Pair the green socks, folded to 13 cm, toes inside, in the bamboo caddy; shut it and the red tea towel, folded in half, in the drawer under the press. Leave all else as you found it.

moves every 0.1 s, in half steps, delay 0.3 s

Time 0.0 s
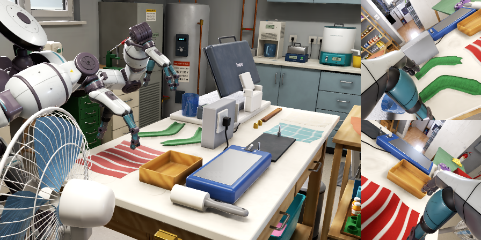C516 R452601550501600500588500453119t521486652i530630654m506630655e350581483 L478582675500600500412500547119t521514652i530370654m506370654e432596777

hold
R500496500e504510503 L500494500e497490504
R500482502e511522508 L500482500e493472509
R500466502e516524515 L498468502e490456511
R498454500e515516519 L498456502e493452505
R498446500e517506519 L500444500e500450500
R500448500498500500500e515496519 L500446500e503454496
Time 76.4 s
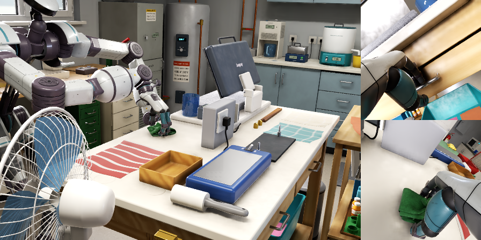C516 R481625651502600499562498422063t521509653i530596655m506588654e384578589 L513671759565566463442575532032t521468653i530416655m506417655e426567848

Rt500508500m500495500
Rt501508500i500496500m500495500 Lm500495501
Ri500496500m500495500 L507500497
Rt501508500m500495500
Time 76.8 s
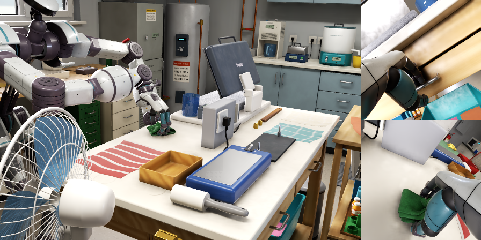C516 R481625651501600500562499422054t521513653i530591654m506582654e384578589 L513672759565566463442575532032t521468653i530416655m506416655e426568848

Rt500508500i500495500m500495500
Rm500495500 Lm500494501
Rt500508500i500495500m500495500
Rt500508500i500494500m500494500 Lt500497500i500504500m500502500
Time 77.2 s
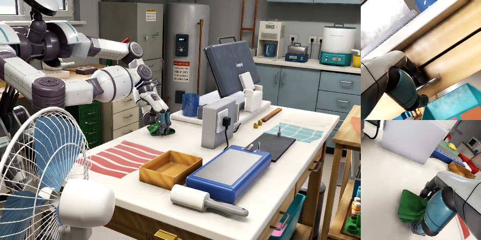C516 R481625651501600500562499422047t521515653i530589655m506576655e384578589 L513671759565566463442575532032t521468653i530416655m506417654e426567848

Rt501509500i500494500m500494500 L502500500t500496500i500505500m500504500
Ri500494500m500494500 Lt500496500i500505500
Rt501509500i500493500m500494500 Lt500496500i500505500m500504500
Rt500509500i500492499m500494499 Lt500497500i500505500m500504500
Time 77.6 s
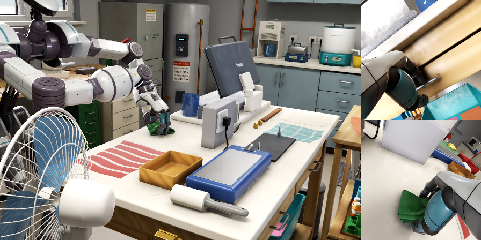C516 R481625651501600500562499422040t521518653i530586655m506571655e384578589 L513671759565566463442575532031t521468653i530417655m506417654e426567848

R498516500498500502500t500509500i500491499m500495499 L500502500t500497500i500506500m500504500
Rt500509499i500491499 Lt500497500i500506500m500504500
Rt500509500i500494500 Lt500496500i500506500m500504500
Rt500509500i500495500 Lt500496500i500506500m500504500
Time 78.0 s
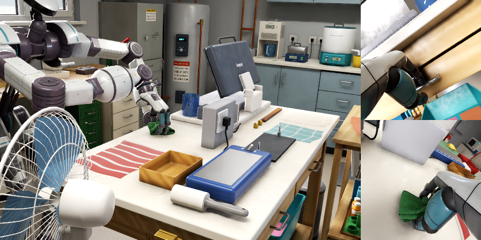C516 R482625651502600499562499422029t521523654i530582656m506564655e384578589 L513671759565567463442575533020t522463653i530423655m506422654e426567848

Rt500509500i500494500 Lt500496500i500502499m500505500
Rt500512499i500494500 Lt500496500m500505500
Rt500513499i500494500 Lt499496500i500500499m500505500
Rt500514499i500493499 Lt499496500m500499500
